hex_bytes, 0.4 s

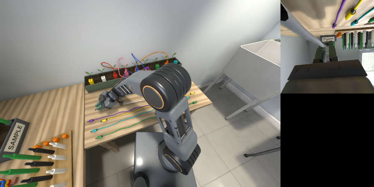R -255 514 284, -77 57 -30, 42 9 -90, 13. Base. Head 1 53. Camera 603, 0 80 60, 100 0 0

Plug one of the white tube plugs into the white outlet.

6587794E373CA1353DFEB800800800800800
